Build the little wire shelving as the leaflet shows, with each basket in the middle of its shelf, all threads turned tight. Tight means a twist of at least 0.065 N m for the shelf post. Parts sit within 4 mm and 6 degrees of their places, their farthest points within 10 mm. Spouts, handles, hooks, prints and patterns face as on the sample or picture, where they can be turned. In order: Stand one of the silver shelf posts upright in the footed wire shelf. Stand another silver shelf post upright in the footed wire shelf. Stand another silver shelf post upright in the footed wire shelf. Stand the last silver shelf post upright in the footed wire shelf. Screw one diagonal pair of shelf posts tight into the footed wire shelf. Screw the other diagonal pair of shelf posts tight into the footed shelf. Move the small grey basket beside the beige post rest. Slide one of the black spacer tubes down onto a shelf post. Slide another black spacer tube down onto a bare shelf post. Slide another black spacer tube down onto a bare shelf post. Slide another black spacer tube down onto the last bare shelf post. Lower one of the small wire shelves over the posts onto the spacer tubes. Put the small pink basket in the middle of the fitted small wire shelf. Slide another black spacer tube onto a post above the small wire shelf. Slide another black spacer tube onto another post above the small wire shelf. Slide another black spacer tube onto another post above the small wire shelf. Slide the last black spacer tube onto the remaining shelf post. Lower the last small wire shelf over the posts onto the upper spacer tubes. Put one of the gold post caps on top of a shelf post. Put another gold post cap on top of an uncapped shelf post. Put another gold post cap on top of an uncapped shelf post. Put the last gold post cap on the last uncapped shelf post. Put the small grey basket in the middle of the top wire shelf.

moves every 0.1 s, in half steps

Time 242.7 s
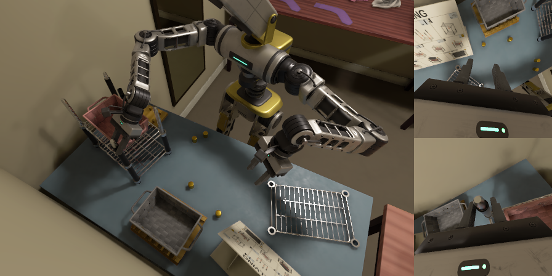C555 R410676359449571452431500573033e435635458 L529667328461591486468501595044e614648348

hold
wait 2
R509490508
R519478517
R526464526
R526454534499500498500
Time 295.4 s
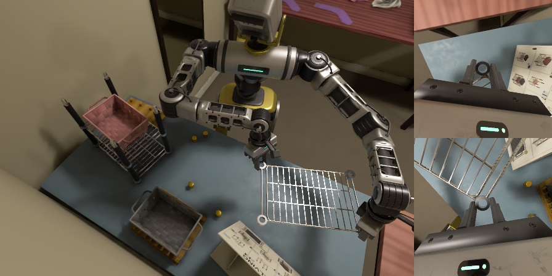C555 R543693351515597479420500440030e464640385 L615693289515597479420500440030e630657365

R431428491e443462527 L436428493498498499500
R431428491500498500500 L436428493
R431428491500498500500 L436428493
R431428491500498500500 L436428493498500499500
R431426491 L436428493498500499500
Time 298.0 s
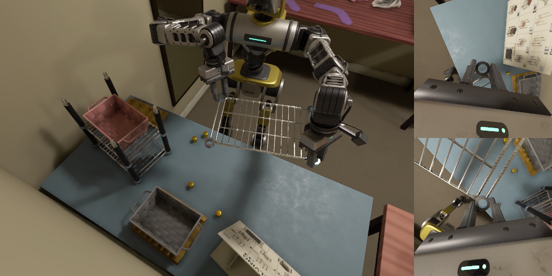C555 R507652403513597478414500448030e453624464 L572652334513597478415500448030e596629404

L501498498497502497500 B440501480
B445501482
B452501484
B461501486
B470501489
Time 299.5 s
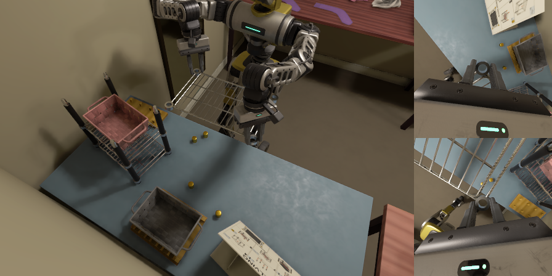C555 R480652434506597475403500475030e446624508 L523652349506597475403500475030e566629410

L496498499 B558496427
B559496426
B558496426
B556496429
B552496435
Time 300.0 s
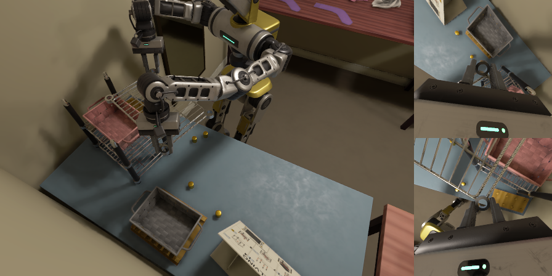C555 R436652437499597474400500504030e425624518 L454652344499597475400500503030e512628390

L502496499498500499500 B546497443
B538498451
L506494498 B530499461
B521500473
R504496501 B512500485
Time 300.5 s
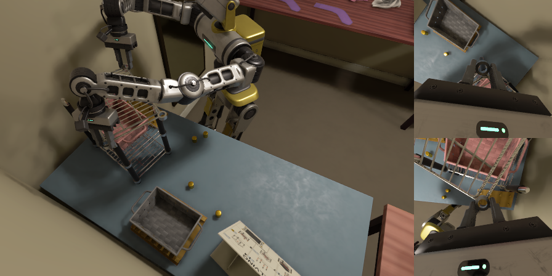C555 R412652444495597475402501520030e413624527 L413652350496597475402501520030e477628386

R506496498 L507496496
hold
hold
hold
hold
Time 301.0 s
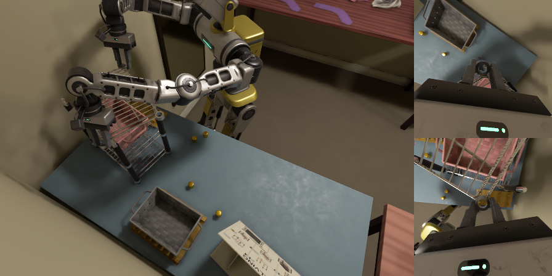C555 R410652445495597475402500521030e413624527 L411652350495597475402500521030e476628386

hold
hold
R488488510500494500500 L507490510498496499500
R476482519500488500500 L512482520498490499500
R470480527500484500500 L519478530498486499500
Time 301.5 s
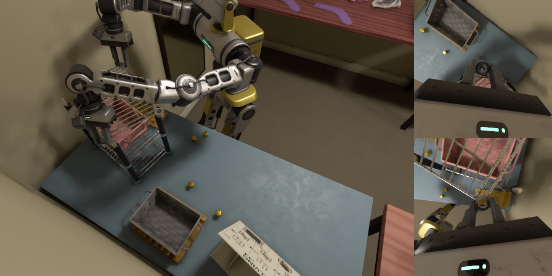C555 R407650447496597474401501517030e413624528 L412651352496597475401501517030e476629385

R470482534501482502500 L527480538496482501500e532496466
R462490534501480502500 L529490542498480501500e541480463
R447502532500476500500 L521504544499478498500e527482480
R431514522500478500500 L504516534498478499500e508490498
R427522498501482502500 L482524511498484499500e490496515
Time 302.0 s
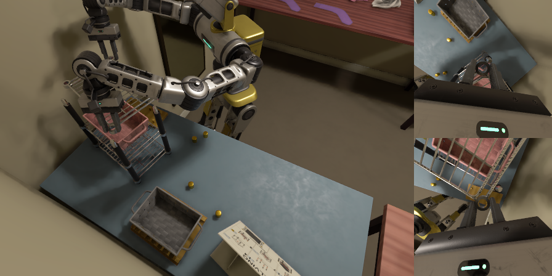C555 R396649454501596474400501499030e412627532 L417649362501597474400501499030e482626379

R438524480501488502500 L474526489498490499500e480500526
R460522478 L480524481498494499500
R480516487501498502500 L488516487
R493504496 L496504495
hold
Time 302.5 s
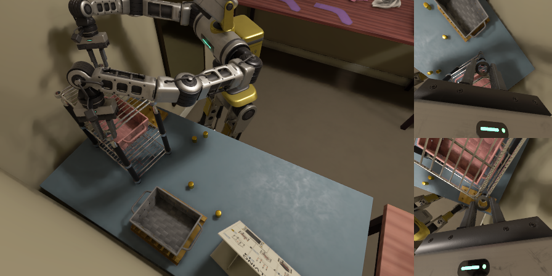C555 R384656451503596474400501492030e412629526 L412656360503597474400501491030e478626384

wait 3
L502498499
hold
hold
R500510500 L504508499
R502522499499500502500 L504520499
R500528500 L501526498
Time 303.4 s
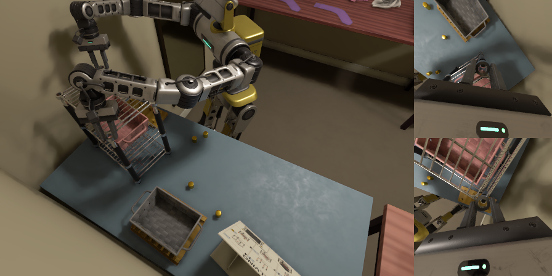C555 R384658450503596473400500492030e411631527 L412658360503596474400501491030e478628382

R500528500 L502528499498500499500
R501532502 L504532499
R501534502 L502536499
R500530500 L504532499
R500522500 L504524499
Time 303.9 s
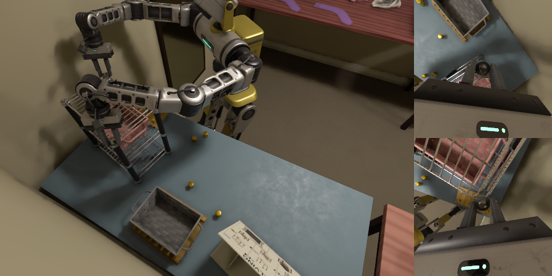C555 R384668450502596473400500492030e410636529 L412667360503596474400500491030e480634379

R501510502 L502512501
hold
hold
R500504500500500500514 L504500499500500500514
R500502500
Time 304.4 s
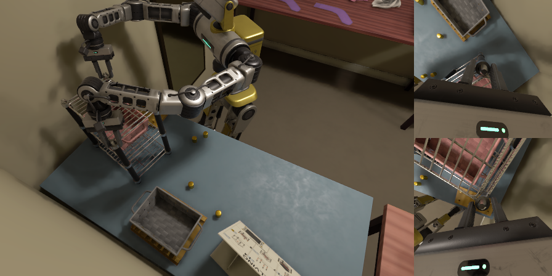C555 R384669450502596473400500492044e410636529 L412669360502597474400500491044e480635378

L502498499
hold
hold
hold
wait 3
L501500502
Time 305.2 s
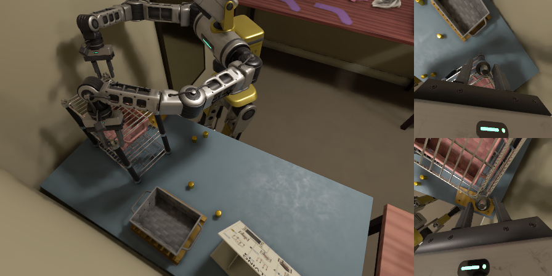C555 R384669450502596473400500492044e410636529 L412668360502596474400500491044e480635378

hold
L502500501
hold
hold
hold
R501484502 L499484502
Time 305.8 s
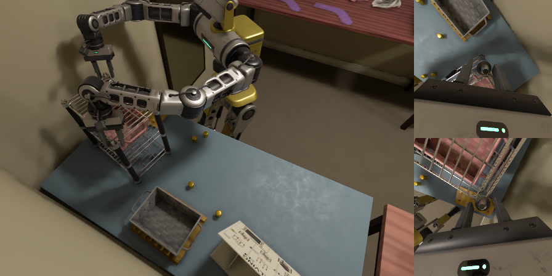C555 R384669450502596473400500492044e410636529 L413668360502597474400500491044e481635378

R500468506 L500466506
R503452510500498500500e504472499 L501448510
R509446510499496498500e507466502 L503438510
R531456508500490494500e505478503 L512444507
R555474505499482490500 L527460501e527472484
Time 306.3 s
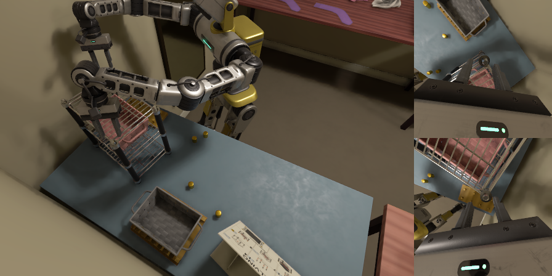C555 R386658452504596473401501489044e411630529 L413657362502596474400500491044e480628381

R580498498498476486500 L545492491e548486455
R597518491495472483496 L562522484e570498438
R601534484493472481500 L573548477e583504435
R598542480491474482500 L576562476e589508439
R595548477489478484500 L576570476e587516448
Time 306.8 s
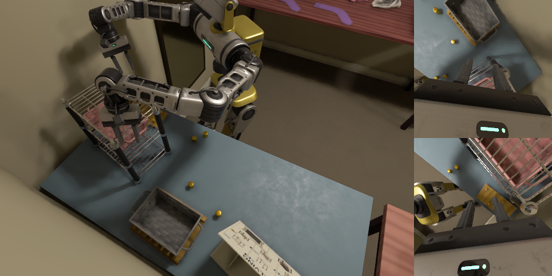C555 R410662450524593472407514466040e410637532 L429660359502596473400500491044e499627366

R592554474487482485500 L574572475
R588556473486486487500 L574574475
R585556471487488489500 L574574475
R583558470485490490500 L574572475
R582560468485492490500 L573572473
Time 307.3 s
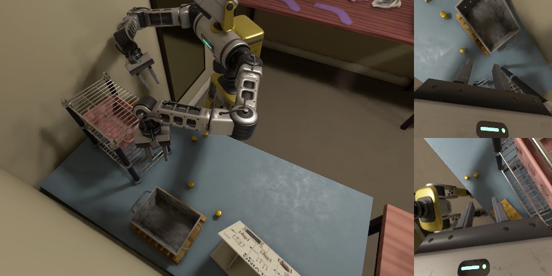C555 R435677443539585466415519450040e410650532 L449681352502596474400500491044e522636356

R581562469485494492500 L573570473
R579562469484496494500 L574568475
R579562469482498495500 L571560478
R577562470482500495500 L563550480
R575564470482500497500 L546536485
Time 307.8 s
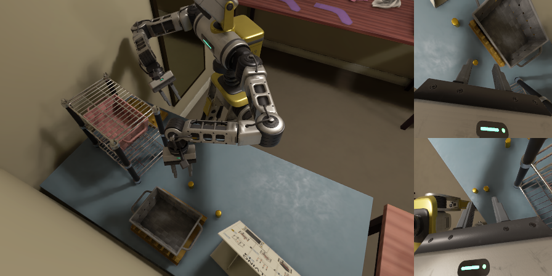C555 R457694434546576455419516444040e412665528 L470699345502596474400500491044e542644355

R575566470483502499500e515548479 L529522492
R573566471484504501500 L515512496
R573566473482504501500
R571568473482504501500
R568570476484504502500
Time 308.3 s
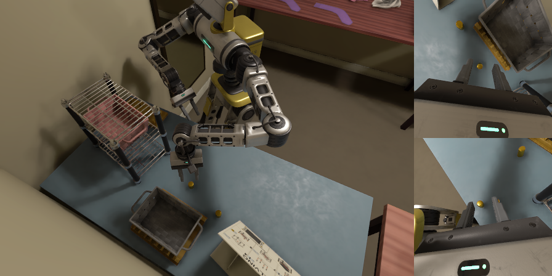C555 R480714426546566440417507444040e419681521 L475703343502596474400500491044e546645356

R559566479487506504500
R546560485488506503500
R526548490
R511534495496502501500
R504518499
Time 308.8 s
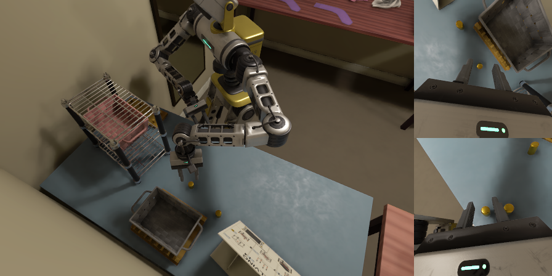C555 R491729422542561433415500447040e429695520 L475703343502597474400500491044e546645356

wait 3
R500500500
hold
hold
R500512500
R500524500
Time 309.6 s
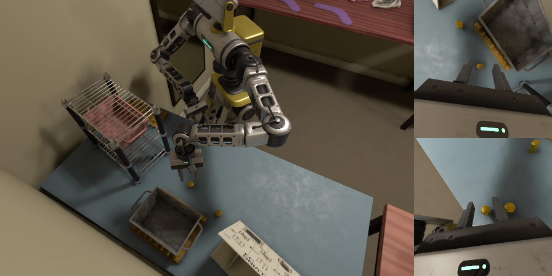C555 R491731422542561433415500447040e430696520 L475703343502597474400500491044e546645356

R500534500
R498540501
R501536502
R501528502
R500522500
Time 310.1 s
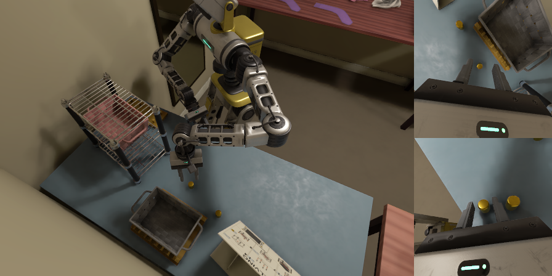C555 R491739422542561433415500447040e432698522 L475703343502597474400500491044e546645356

R500516500
R500510500
R500504500
hold
R500500500500498500460
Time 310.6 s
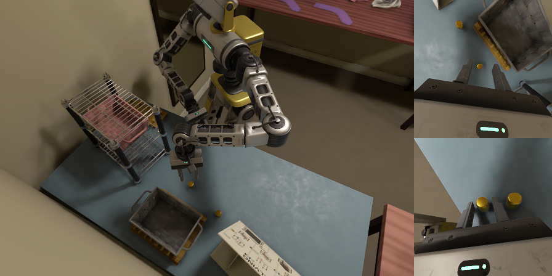C555 R491742422542561433415500447040e433699522 L475703343502597474400500491044e546645356

hold
hold
hold
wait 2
R500482500
R500462500
